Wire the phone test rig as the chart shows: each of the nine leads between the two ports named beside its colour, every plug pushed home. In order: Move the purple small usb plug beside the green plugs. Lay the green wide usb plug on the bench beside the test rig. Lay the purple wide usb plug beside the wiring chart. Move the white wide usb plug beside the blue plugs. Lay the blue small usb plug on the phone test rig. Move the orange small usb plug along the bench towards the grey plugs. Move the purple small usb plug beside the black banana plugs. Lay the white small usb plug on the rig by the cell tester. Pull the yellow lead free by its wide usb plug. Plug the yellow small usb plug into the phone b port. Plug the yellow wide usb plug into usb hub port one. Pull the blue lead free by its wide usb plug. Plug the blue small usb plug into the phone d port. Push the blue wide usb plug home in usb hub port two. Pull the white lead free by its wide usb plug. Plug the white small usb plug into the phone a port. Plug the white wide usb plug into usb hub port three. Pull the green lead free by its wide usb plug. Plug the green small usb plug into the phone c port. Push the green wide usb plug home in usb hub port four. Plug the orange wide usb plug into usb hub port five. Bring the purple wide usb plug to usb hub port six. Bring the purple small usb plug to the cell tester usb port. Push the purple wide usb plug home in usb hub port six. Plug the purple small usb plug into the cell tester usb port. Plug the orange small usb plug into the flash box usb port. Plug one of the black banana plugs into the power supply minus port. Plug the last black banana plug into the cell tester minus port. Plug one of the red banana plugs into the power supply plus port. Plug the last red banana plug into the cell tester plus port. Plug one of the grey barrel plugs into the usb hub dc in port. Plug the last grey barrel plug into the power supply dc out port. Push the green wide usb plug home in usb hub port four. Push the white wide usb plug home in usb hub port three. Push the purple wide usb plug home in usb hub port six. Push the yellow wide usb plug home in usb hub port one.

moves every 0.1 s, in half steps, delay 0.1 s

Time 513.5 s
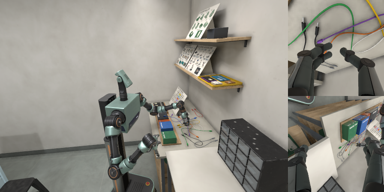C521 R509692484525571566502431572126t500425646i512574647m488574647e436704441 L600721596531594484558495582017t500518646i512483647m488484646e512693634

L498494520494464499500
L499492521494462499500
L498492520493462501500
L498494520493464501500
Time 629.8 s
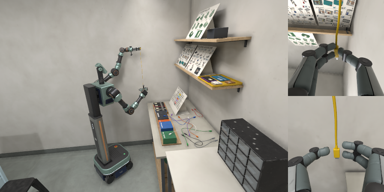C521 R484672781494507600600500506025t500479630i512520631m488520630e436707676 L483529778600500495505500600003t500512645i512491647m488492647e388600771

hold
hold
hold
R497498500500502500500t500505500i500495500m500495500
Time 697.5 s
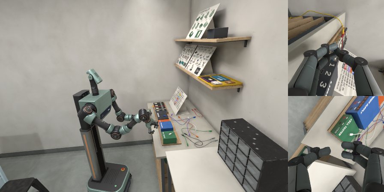C521 R509693536540586531555451567021t500481629i512519631m488519631e423689532 L503724687521533592507406532000t500504645i512495646m488496647e413715651

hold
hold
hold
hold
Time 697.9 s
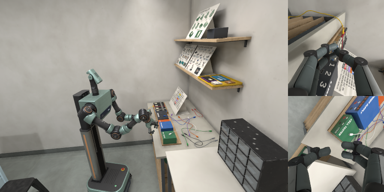C521 R509693536540586531555451567021t500481629i512519631m488519631e423689532 L503724687521533592507406532000t500504645i512495646m488496647e413715651

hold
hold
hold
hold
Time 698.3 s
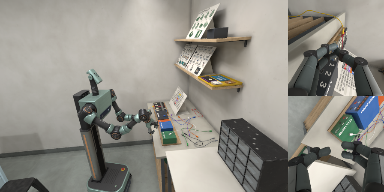C521 R509693536540586531555451567021t500481629i512519631m488519631e423689532 L503724687521533592507406532000t500504645i512495646m488496647e413715651

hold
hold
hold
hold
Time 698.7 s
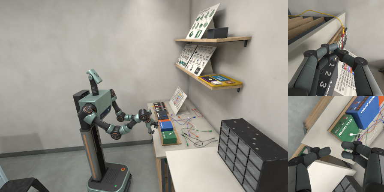C521 R509693536540586531555451567021t500481629i512519631m488519631e423689532 L503724687521533592507406532000t500504645i512495646m488496647e413715651

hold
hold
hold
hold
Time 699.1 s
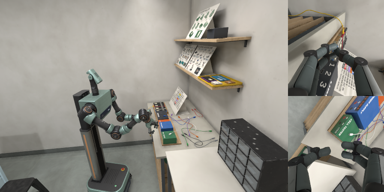C521 R509693536540586531555451567021t500481629i512519631m488519631e423689532 L503724687521533592507406532000t500504645i512495646m488496647e413715651

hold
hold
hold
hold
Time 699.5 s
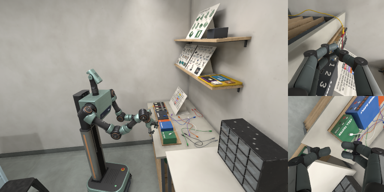C521 R509693536540586531555451567021t500481629i512519631m488519631e423689532 L503724687521533592507406532000t500504645i512495646m488496647e413715651

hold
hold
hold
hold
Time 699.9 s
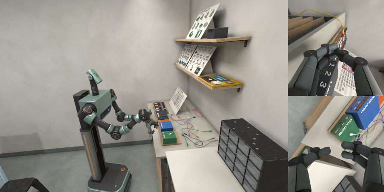C521 R509693536540586531555451567021t500481629i512519631m488519631e423689532 L503724687521533592507406532000t500504645i512495646m488496647e413715651

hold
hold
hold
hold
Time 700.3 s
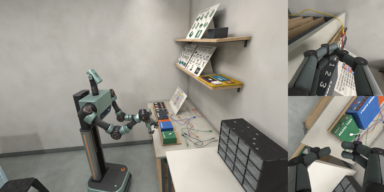C521 R509693536540586531555451567021t500481629i512519631m488519631e423689532 L503724687521533592507406532000t500504645i512495646m488496647e413715651

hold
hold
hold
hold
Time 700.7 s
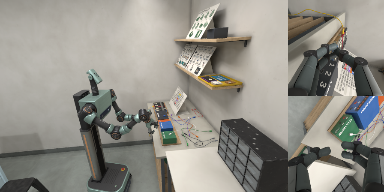C521 R509693536540586531555451567021t500481629i512519631m488519631e423689532 L503724687521533592507406532000t500504645i512495646m488496647e413715651

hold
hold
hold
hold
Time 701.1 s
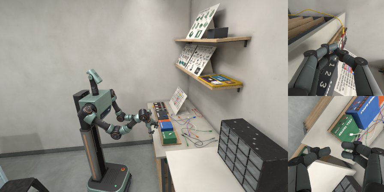C521 R509693536540586531555451567021t500481629i512519631m488519631e423689532 L503724687521533592507406532000t500504645i512495646m488496647e413715651

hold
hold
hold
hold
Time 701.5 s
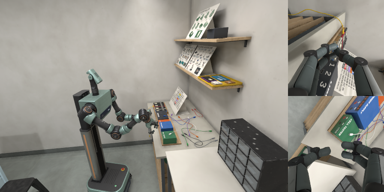C521 R509693536540586531555451567021t500481629i512519631m488519631e423689532 L503724687521533592507406532000t500504645i512495646m488496647e413715651

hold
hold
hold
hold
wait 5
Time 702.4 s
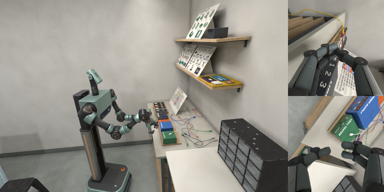C521 R509693536540586531555451567021t500481629i512519631m488519631e423689532 L503724687521533592507406532000t500504645i512495646m488496647e413715651

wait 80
R495472494506500495500 L459498513512500508500m500502499
R493444485515500490500 L422502528524500516500t500503500i500498500m500498499
R489430483517500489500 L405520532528500521500t500511501i500491501m500491500
R487432485516500492500 L408540530528502524500t500515501i500488501m500487500
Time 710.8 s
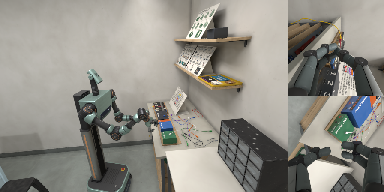C521 R508685535543582536553444564021t500481629i512519631m488519631e423689528 L493724691519525595515404522000t500505645i512494646m488495646e406716653

R490432488516500492500 L414554528527502527500
R491432486516500492500 L412560526526502528500i500494500
R490432488515502493500 L411560525525504526500
R488434489513502494500 L413558523523506528500
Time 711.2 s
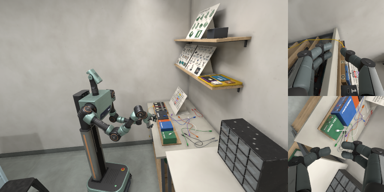C521 R507671532548575545549434557021t500481629i512519631m488519631e424685520 L474736696518510598534406503019t500519646i512483647m488483646e389718657

R487432490513502494500 L408558524523506528500
R487434490513502494500 L408554524523508528500
R487432490513502494500 L405552524521508529500
R484434490512502495500 L405548524519508529500
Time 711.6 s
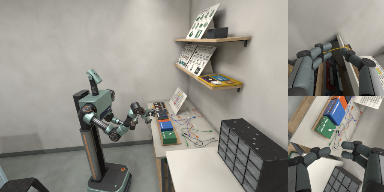C521 R504657530552568551548427549021t500481629i512519631m488519631e426680513 L455747701523497597552416486020t500519646i512482647m488482646e373716661

R484432490512504495500 L400546524519510529500
R484434490509504495500 L401540522519512529500
R485434492509502495500 L399538522519512529500
R484432490509502495500 L397534523519512529500
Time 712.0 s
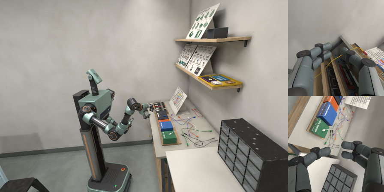C521 R502643528556563554546422542021t500481629i512519631m488519631e427674507 L435757706532490594567432470020t500519646i512482647m488482646e359712664

R484434490509502495500 L397528523516514528500
R484434490509502495500 L396524525514514530500
R482434491509502495500 L393520524514514530500
R481432490509502495500 L391514523514516530500
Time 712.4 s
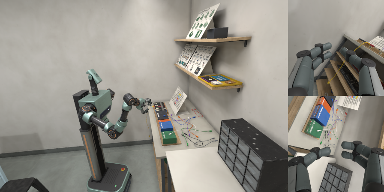C521 R499630526558557558544418536021t500481629i512519631m488519631e428667502 L414763711543487589575451456020t500519646i512482647m488482646e347705667

R480432491508502494500 L391510523513516531500
R480438491508502494500 L400504521512514527500
R488462495 L436502514507508518500
R496484498 L474500506
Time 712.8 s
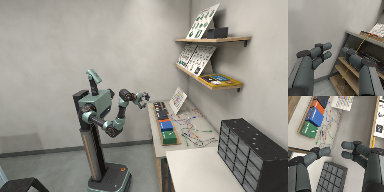C521 R495616524562551560541414531021t500481629i512519631m488519631e429659498 L392765715556489582578472444020t500519646i512482647m488482646e337696670

L501500502500500500500
hold
L500498500
B501501499
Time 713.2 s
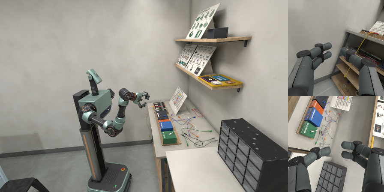C521 R495616524561551560542414531021t500481629i512519631m488519631e429658497 L392765715556490582578473443020t500519646i512482647m488482646e336695670

B506507492
B515518478
L503502503 B526530464
B533538454
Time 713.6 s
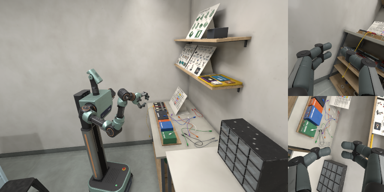C521 R495615521564551557542414529021t500481629i512519631m488519631e429658498 L400764717559489580575473440020t500519646i512482647m488482646e341695673

B535540452
B531536458
B523527468
B511513483
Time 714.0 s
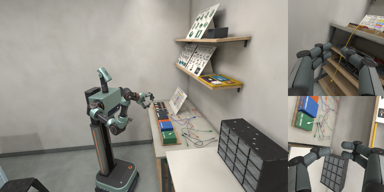C521 R505616517570552548546415524021t500481629i512519631m488519631e433658501 L435765723569490572567473431020t500519646i512482647m488482646e369695687

hold
hold
hold
hold
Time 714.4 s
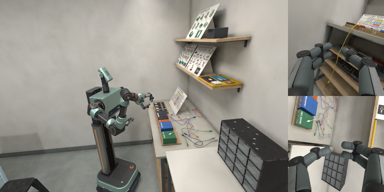C521 R503616514572551547546414523021t500481629i512519631m488519631e433658501 L437764722570489570566473430020t500519646i512482647m488482646e375695689

hold
hold
hold
hold
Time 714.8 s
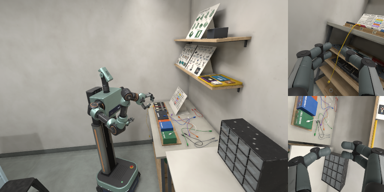C521 R504616515571552547547414523021t500481629i512519631m488519631e434658501 L438765723570490570566473430020t500519646i512482647m488482646e375695689

R496498501
R498504501 L498504501
R500510503e500512500 L500512500e500512500
R498518501e500520500 L500520500e498520501
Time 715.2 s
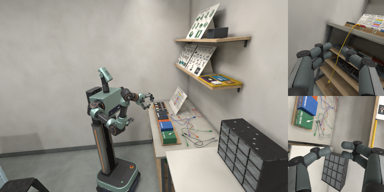C521 R504617515572551547547414523021t500481629i512519631m488519631e434659501 L438765723570490570566473430020t500519646i512482647m488482646e375695689

R497524500e502526499 L498526501e497528503
R497530500e500532500 L498532501e498532501
R497538503e500540500 L498538501e500540500
R497544503e498546501 L498546501e503546497
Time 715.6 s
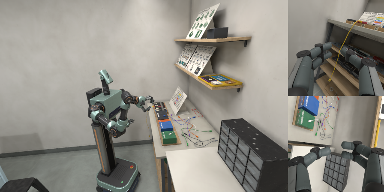C521 R504623515572551547547414523021t500481629i512519631m488519631e434664501 L438772723570490570566473430020t500519646i512482647m488482646e375701689

R498550501e497552500 L498552501e506550495
R498548501e497550500 L498550501e505548496
R497544503e497546500 L500544500e502544499
R496540501e500542500 L499540498e500542500
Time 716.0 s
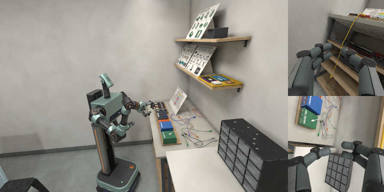C521 R504634515572551547547414523021t500481629i512519631m488519631e433675501 L438782723570490570566473430020t500519646i512482647m488482646e376711688

R496538501e500540500 L497540500e500542500
R498540501e500542500 L498542501e500542500
R498538501e500540500 L498540501e498542501
R498540501e500542500 L498540501e498542501
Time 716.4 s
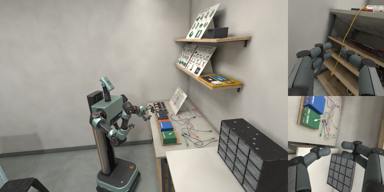C521 R504642515572551547547414523021t500481629i512519631m488519631e433684501 L438791722570490570566473430020t500519646i512482647m488482646e376720688

R497542503e500544500 L498544501e500544500
R497542503e500544500 L498544501e500544500
R498540501e500542500 L500542500e500544500
R497540500e500542500 L498542501e500542500
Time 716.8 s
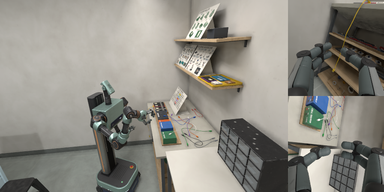C521 R504652515572551547547414523021t500481629i512519631m488519631e433693501 L438800723570490570566473430020t500519646i512482647m488482646e376729688

R497538500e500540500 L498540501e498540501
R497540503e500542500 L498542501e500542500
R497540503e500542500 L500542500e500542500
R498540501e500542500 L500540500e500542500
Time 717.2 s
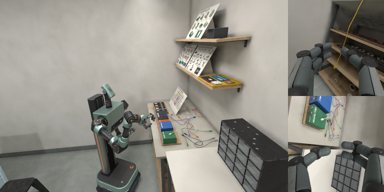C521 R504661515572551547547414523021t500481629i512519631m488519631e433702501 L438809723570490570566473430020t500519646i512482647m488482646e376738688

R498538501e500540500 L498540501e498540501
R498536501e500540500 L498538501e498540501
R498540501e500542500 L498542501e500542500
R497540500e500542500 L500542500e500542500
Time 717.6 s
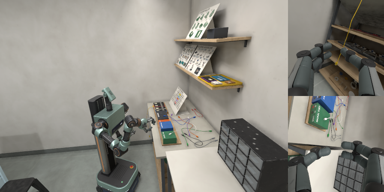C521 R504669515572551547546414523021t500481629i512519631m488519631e433710501 L438818723570490570566473430020t500519646i512482647m488482646e376747688

R497542500e500544500 L500542500e500542500
R497542503e500544500 L497542500e500544500
R497538503e500542500 L497540500e498540501
R498538501e500540500 L498540501e498540501
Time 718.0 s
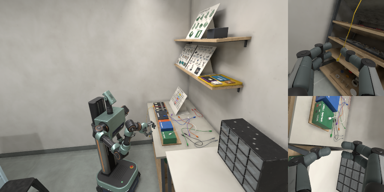C521 R504679515572551547547414523021t500481629i512519631m488519631e433720501 L438827723570490570566473430020t500519646i512482647m488482646e376756688

R498540501e500540500 L500540500e498542501
R498540501e500542500 L500542500e500542500
R498540501e500544500 L500544500e502544499
R497542500e500544500 L498544501e500544500
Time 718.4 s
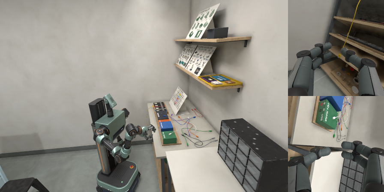C521 R504687515572551547546414523021t500481629i512519631m488519631e433728501 L438836723570490570566473430020t500519646i512482647m488482646e376765688

R497540500e500542500 L498540501e498542501
R498540501e500542500 L498542501e500542500
R498540501e500542500 L500540500e500542500
R498538501e500542500 L500538500e498540501
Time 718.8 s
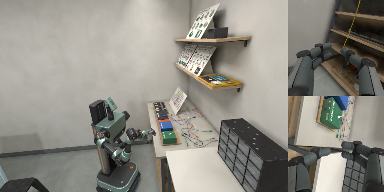C521 R504697515572551547547414523021t500481629i512519631m488519631e433737501 L438845723570490570566473430020t500519646i512482647m488482646e376774688

R497532503e503536500 L498534501e494536502
R497526503e503530500 L500528500e493532504
R498518501e503522500 L500520500e494522502
R497510500 L498512501e498512501
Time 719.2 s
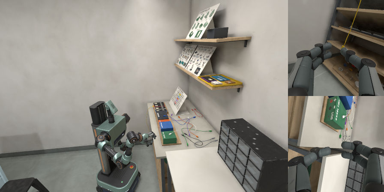C521 R504703515572551547546414523021t500481629i512519631m488519631e434745501 L438852722570490570566473430020t500519646i512482647m488482646e375782689

hold
R498500501
hold
hold
hold
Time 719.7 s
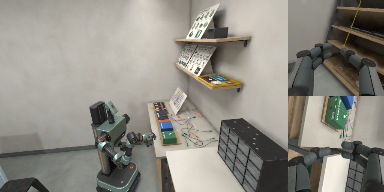C521 R504704515572551547547414523021t500481629i512519631m488519631e434747501 L438853723570490570566473430020t500519646i512482647m488482646e375783689

L539508506503488497500
L580518514506474498500
L602522516506468501500
L598522515501468504500
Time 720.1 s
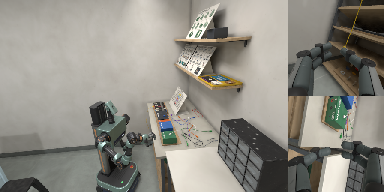C521 R504704515572551547547414523021t500481629i512519631m488519631e434747501 L449855725562487578573474437020t500519646i512482647m488482646e381788688

L598522512498468507500
L600520511496470511500
L597520510492472515500
L597518510490472516500
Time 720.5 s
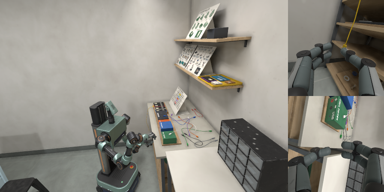C521 R504704515572551547547414523021t500481629i512519631m488519631e434747501 L469860728544491589587479455020t500519646i512482647m488482646e399798686

L601514512487472516500
L594510513489476515500
L557504510492486509500
L521500503
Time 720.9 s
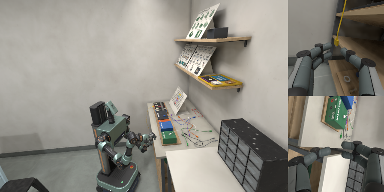C521 R504704515572551547547414523021t500481629i512519631m488519631e434747501 L489863730527501596595486473020t500519646i512482647m488482646e419803684

hold
hold
hold
hold
L500500500
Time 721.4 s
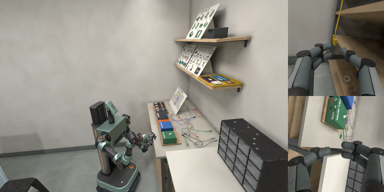C521 R504704515572551547547414523021t500481629i512519631m488519631e434747501 L489863731526502596596486474020t500519646i512482647m488482646e422803684

hold
hold
hold
L507500518497486497500t500499500i500501500m500501500
L517500536496474495500
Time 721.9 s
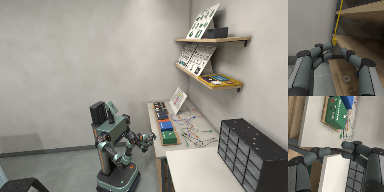C521 R504704515572551547547414523021t500481629i512519631m488519631e434747501 L489864731525503597596486475020t500519646i512482647m488482646e422803684

L523498543496468495500
L520498543495470497500
L514498538495478497500
L505498535497488497500
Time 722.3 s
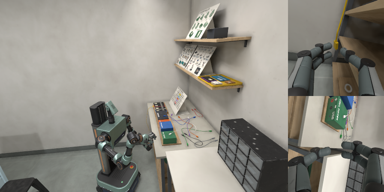C521 R504704515572551547547414523021t500481629i512519631m488519631e434747501 L493864740505505600598483496018t500518646i512483647m488483646e436802683

L502500530
L500500528
L500500528
L499500527
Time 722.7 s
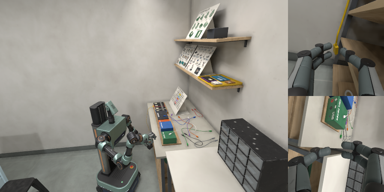C521 R504704515572551547547414523021t500481629i512519631m488519631e434747501 L494864747501505600598482500018t500518646i512483647m488483646e441801685

L500500518
hold
L500498500
hold
Lt500496500i500504500m500504500
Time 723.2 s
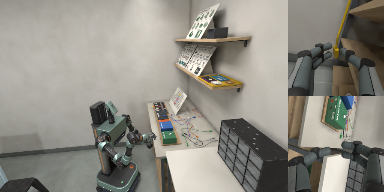C521 R504704515572551547547414523021t500481629i512519631m488519631e434747501 L494864750501506600598482500018t500518646i512483647m488483646e442800686

L499496498498502501500t500495500i500505500
L499494498498504501500t500495500i500505500m500504500
Lt500495500i500505500m500505500
Lt500495500i500505500
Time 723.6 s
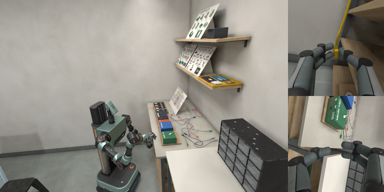C521 R504704515572551547547414523021t500481629i512519631m488519631e434747501 L494864749503506600598482498009t500513646i512488647m488487646e440800687

Lt500495500i500505500m500505500
Lt500498499i500502499m500501499
Lt500493497i500506498m500505498
Lt500492497m500506498
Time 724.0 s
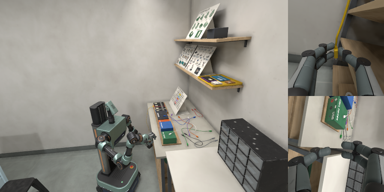C521 R504704515572551547547414523021t500481629i512519631m488519631e434747501 L494864749503506600598482498005t500512646i512489647m488489647e440800687

Li500506498
Lt500491496i500508497m500507497
Lt500485493i500512495m500512495
Lt500480489i500517492m500516493
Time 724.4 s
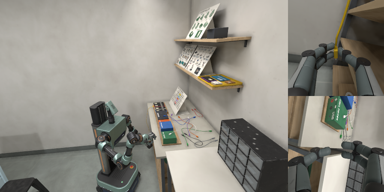C521 R504704515572551547547414523021t500481629i512519631m488519631e434747501 L494864749503506600598482498003t500510646i512490647m488490647e440800687

hold
Lt500480490
hold
hold
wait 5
